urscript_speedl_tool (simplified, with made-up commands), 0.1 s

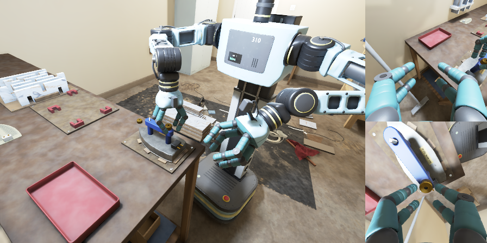R -23 364 496, 5 99 -11, 92 0 40, 32, tips 19 -24 131, 19 24 132, -19 22 131, -19 -22 131. L 102 312 328, -79 57 -21, -26 0 97, 44, tips 19 30 131, 19 -30 131, -19 -30 131, -19 30 131. Base. Camera 491, 3 57 82, 100 -5 0

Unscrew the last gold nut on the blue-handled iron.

right: speedl(in_tool([0.007, -0.040, -0.008, 0.25, 0.00, 2.05]), a=5)
right: rq_move(182)
right: set_thumb([0.000, 0.000, 0.000])
right: set_index([0.000, 0.000, 0.000])
right: set_middle([0.000, 0.000, 0.000])
right: set_ring([0.000, 0.000, 0.000])
left: speedl(in_tool([0.000, 0.000, 0.000, 0.00, 0.00, 0.00]), a=5)
left: rq_move(155)
left: set_thumb([0.000, 0.000, 0.000])
left: set_index([0.000, 0.000, 0.000])
left: set_middle([0.000, 0.000, 0.000])
left: set_ring([0.000, 0.000, 0.000])
set_base([0.000, 0.000, 0.00])
